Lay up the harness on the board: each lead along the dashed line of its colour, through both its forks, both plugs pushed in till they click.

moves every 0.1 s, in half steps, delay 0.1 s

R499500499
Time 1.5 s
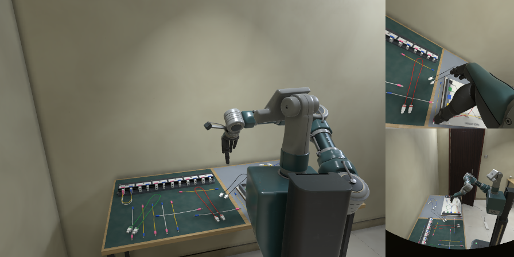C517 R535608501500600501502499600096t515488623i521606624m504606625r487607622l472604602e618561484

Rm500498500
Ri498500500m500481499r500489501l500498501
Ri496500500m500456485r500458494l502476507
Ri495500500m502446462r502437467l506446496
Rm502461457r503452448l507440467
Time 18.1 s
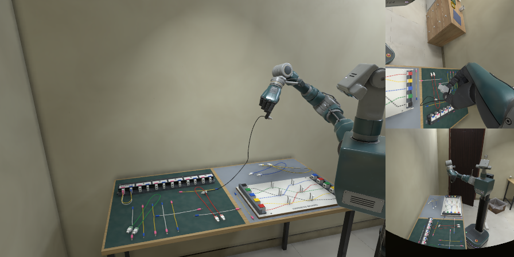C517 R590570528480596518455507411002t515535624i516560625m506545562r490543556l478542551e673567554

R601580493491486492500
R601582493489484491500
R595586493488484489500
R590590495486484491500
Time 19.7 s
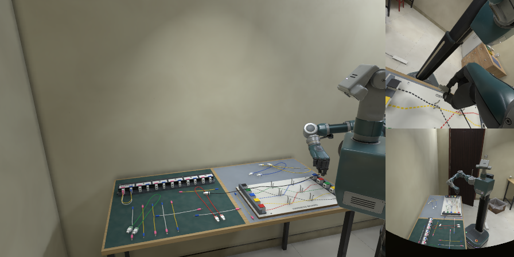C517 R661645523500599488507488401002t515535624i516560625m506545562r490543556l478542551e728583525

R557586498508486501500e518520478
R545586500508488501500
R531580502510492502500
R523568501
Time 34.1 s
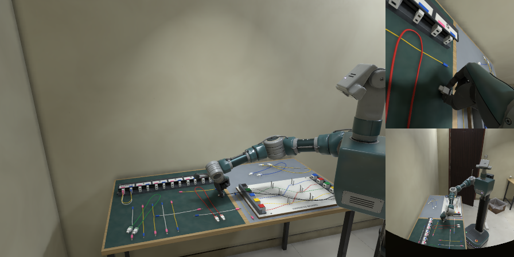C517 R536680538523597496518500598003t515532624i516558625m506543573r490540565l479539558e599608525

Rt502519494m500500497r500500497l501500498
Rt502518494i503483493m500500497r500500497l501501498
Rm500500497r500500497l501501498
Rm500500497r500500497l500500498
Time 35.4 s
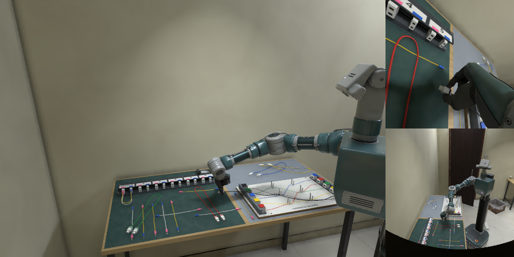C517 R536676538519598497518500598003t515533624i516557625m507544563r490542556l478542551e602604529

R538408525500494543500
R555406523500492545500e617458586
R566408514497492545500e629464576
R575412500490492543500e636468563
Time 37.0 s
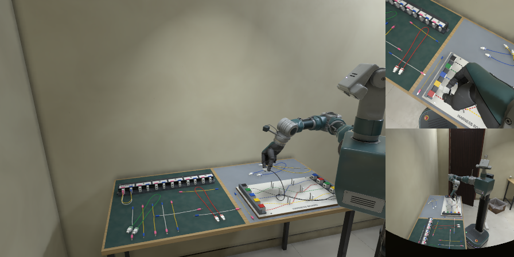C517 R588633513484585450466543584003t515533624i516557625m507545563r490542556l478542551e679586555

R516586454513490467500
R502586490514502471500
R490576525517510480500e451520498
R481560560520514490500
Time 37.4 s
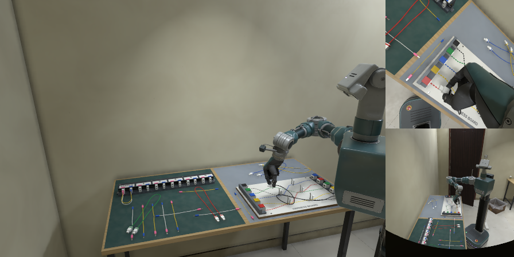C517 R591650508505590458471542586003t515533624i516557625m507545563r490542556l478542551e664592557

R475544584524512497500
R474532598527510503500
R472526605531508508500
R472522605533504511500
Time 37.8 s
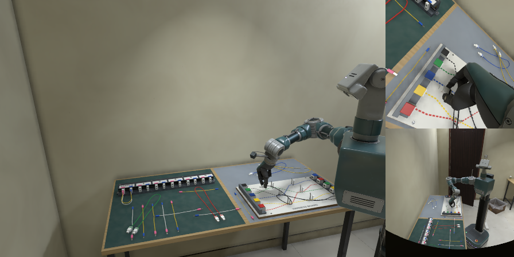C517 R587659526504596472479528594003t515533624i516557625m507545563r490542556l478542551e661594556

R474522600536502511500
R479530588536502508500e497506500
R484540570532500503500
R489546545525500502500
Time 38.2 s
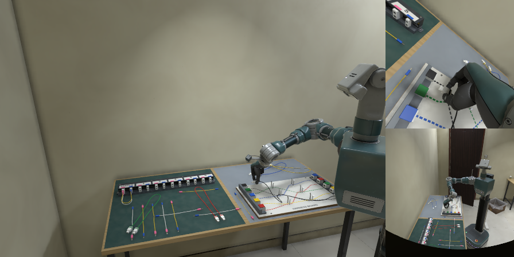C517 R582666546499600495480504598003t515533624i516557625m507545563r490542556l478542551e662596556

R494546524516500500500
R497534508
R497520500503500500500
Rt503519494i503484494r500501499
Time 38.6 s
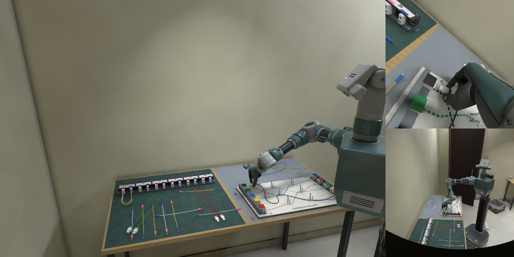C517 R580674552499600505480495598003t515533624i516557625m507545563r490542556l478542551e659599556

hold
hold
hold
R495498497496498504500
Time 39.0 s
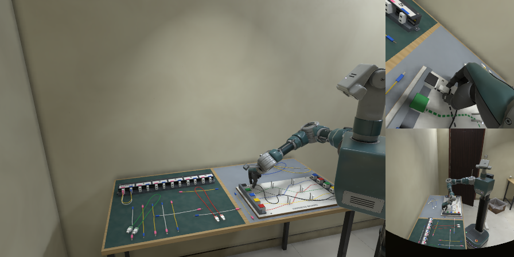C517 R580674551499600505480495598002t516534624i516558626m507545563r490543556l478542551e658600555

R488498495491496508500
R486498496
R488498495497500503500
R489498494500504500500
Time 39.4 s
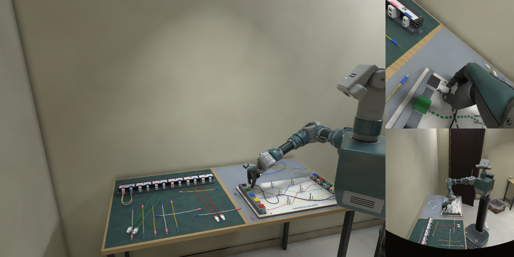C517 R578674551495600501479498598002t516534624i516558626m507545563r490543556l478542551e659600556

R489498494500506500500
R489498494500506500500
R489498494500506500500
hold
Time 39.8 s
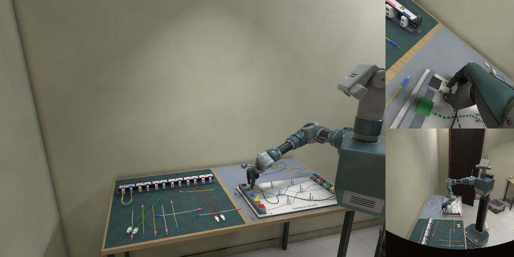C517 R577675551496600501483499599002t514534624i516559626m507545563r490543556l478542551e657601555

Rt506517494i503482493
hold
hold
R492496494506498495500
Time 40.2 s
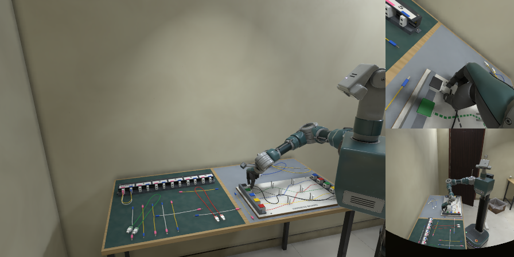C517 R577675551497600501484499599002t513534624i517559626m507545563r490543556l478542551e656601555

R491496492512498489500
R489496491510498491500
hold
Rt508517494
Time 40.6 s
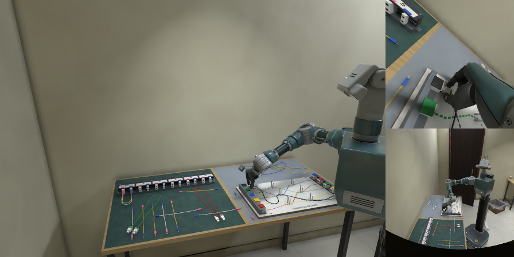C517 R577675551503600506483494598002t513535624i517559626m507545563r490543556l478542551e652601555

hold
hold
R498496494508494525500t508524490i504475489e525500502
R500496494514492543500t508526489i504474488
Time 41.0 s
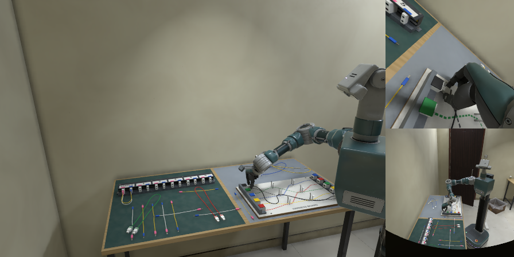C517 R577675551502600507483494598002t515534624i517559626m507545563r490543556l478542551e652601555

R503496495512494535500t506527488i505473488
hold
R492496497501498504500
R493496495t504521492i504479491
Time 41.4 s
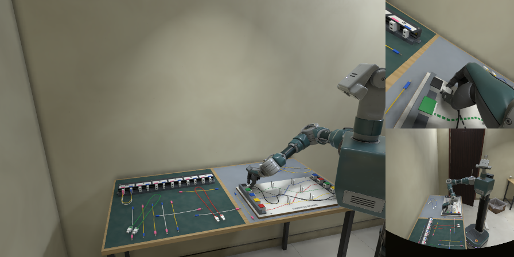C517 R576675550483598513482484597002t517535624i516558626m507545563r490543556l478542551e658602555

R500494497500500500500t502507498i501492498
R504494499497500497500t501499500i498500500
R507498499495498494500t502498500i495501499
R513500502494498490500t501498500i499501499
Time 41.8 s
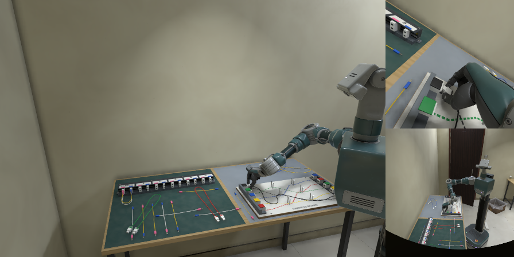C517 R577674550484598511481485597004t516533624i517560627m507545563r490543556l478542551e659602555

R521500506486496481500t500498500i499502500
R525498507482496473500t498504499i499494498m499499511r500497510l501497509
R518498505484496479500t499515496i501483494m500499509r500498508l501497507
R507500499494498490500t501524491i504474489m500500503r500500503l500499503
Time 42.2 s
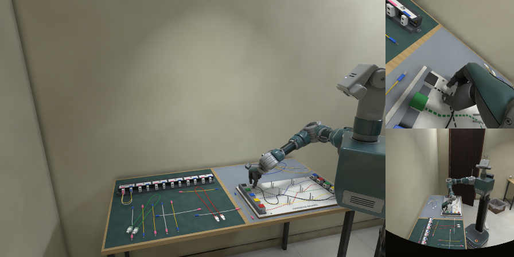C517 R581675551497600501477498597004t516532624i516560625m506543569r490540561l479540556e661600556

Rt503527489i505474488m500500497r500500497l501500498
Rt504527489r500500497l501501498
Rt505527489m500500497r500500497l501501498
R500498497m500500497l500500498
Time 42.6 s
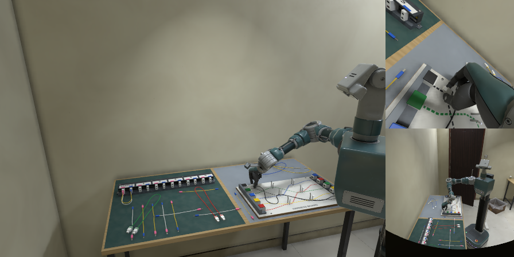C517 R582675551499600500477500597002t514534624i516558625m506543568r490541560l479540555e661599556

R497498497m500500497r500501497l500500498
R496498496
R492498494m500501497r500501498l500501498
R488496492e487494501
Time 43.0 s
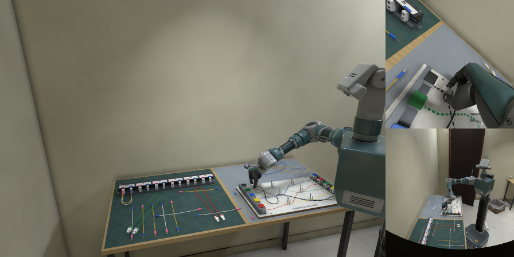C517 R581675551499600500477500597002t514534624i516558625m507544565r490541557l479540553e661599556

R486496494
R486494494t506527489r500501499l500501499
R489496494
R489496494
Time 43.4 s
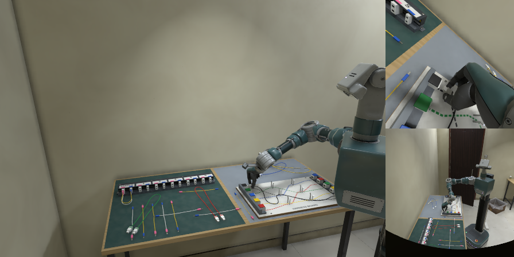C517 R578674550499600500477500597002t515534624i516558625m507545563r490542556l478541551e658599556

hold
hold
hold
R503496497t503521492i503481492
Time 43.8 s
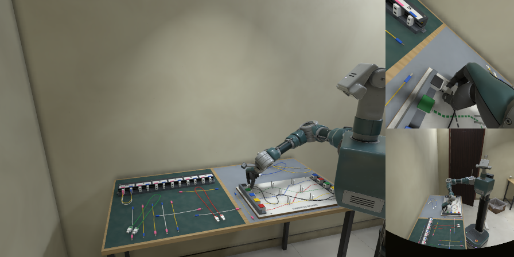C517 R577674550499600500477500597002t516534624i516558625m507545563r490543556l478542551e656599556

R506496498t501507498i501493498
R504496499t500499500i500501500
R503496500t500499500i500501500
R504492499t500499500i500501500
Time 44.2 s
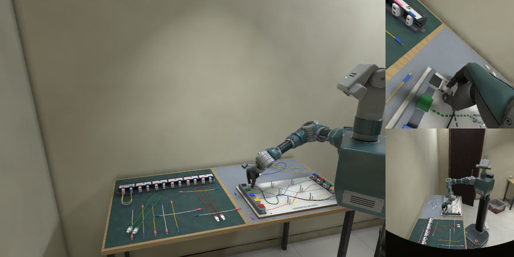C517 R578674550499600500477500597004t515532624i516559625m507545563r490543556l478542551e657599556

R508488501t500498500i500502500
R514490501t500498500
R518496503
R518500503
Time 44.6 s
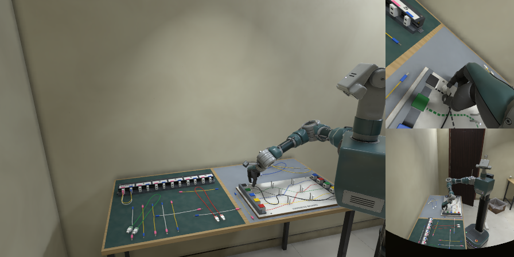C517 R579672551499600500477500597008t515530624i516561625m507545563r490543556l478542551e659598556

R517500504
R510498502
hold
hold
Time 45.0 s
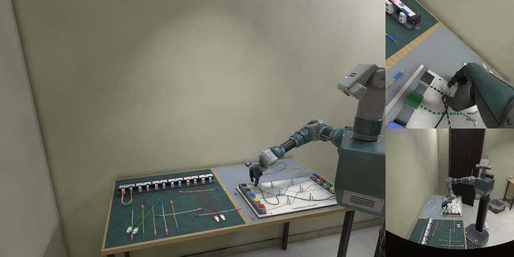C517 R582672552499600500477500597009t515530624i516562625m507545563r490543556l478542551e662597556

hold
R502504496
R503510495
R506516492
R506516492t501498500i500502500m500500501
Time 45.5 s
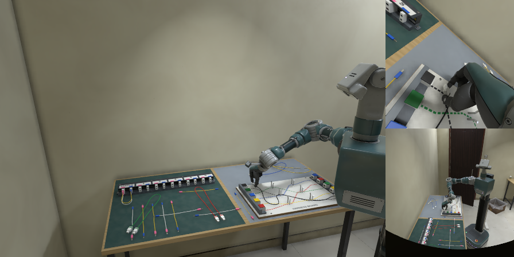C517 R582673551499600500477500597009t515530624i516562625m507545563r490543556l478542551e662598556

R506516492t500497500i499504500m500498504r500497503l500499501
R505514493t500498500m500499507r500498506l501498505
Rt500497500i500504500m500500505l500499504
Rm500500503r500500503l500499502
